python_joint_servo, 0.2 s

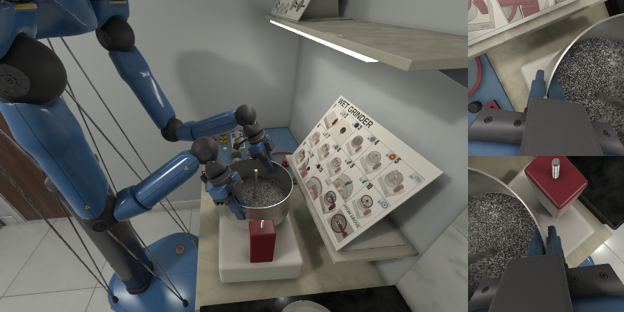R joints -15 -7 127 -23 -99 42, 448 -208 235, 40 -29 -87, -58 -82 1, 9. L joints -22 16 98 7 -85 -11, 582 -15 236, 41 -29 -87, -56 -83 2, 8. Torso joints 786. Base. Camera 409 -621 758, 4 80 -59, 100 -8 -4
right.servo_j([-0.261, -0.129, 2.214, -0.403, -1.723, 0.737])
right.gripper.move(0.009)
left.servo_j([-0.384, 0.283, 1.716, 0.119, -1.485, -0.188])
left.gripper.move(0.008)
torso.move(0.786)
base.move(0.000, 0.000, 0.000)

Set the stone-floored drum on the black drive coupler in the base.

right.servo_j([-0.275, -0.149, 2.224, -0.409, -1.710, 0.754])
right.gripper.move(0.000)
left.servo_j([-0.389, 0.268, 1.734, 0.111, -1.486, -0.186])
left.gripper.move(0.000)
torso.move(0.787)
